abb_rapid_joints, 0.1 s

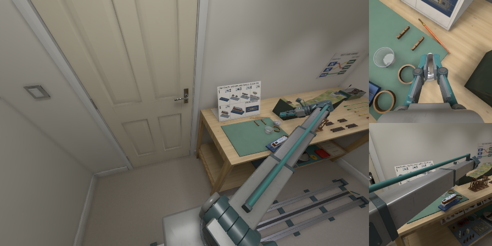R joints 67 91 270 262 47 -103 79, 573 -802 113, 57 48 -67, 64 -77 0, 8. Torso joints 603. Base. Camera 34 150 756, 69 -18 -70, -25 -97 0
MoveAbsJ [66.6,90.7,270.1,261.9,47.0,-102.8,79.3], vmax, fine, tool0;
g_MoveTo 8.4;
Set_torso [602.6];
Set_base [0.0,0.0,0.0];

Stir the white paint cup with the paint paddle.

MoveAbsJ [65.8,90.7,265.8,257.6,47.1,-102.2,79.9], vmax, fine, tool0;
g_MoveTo 0.2;
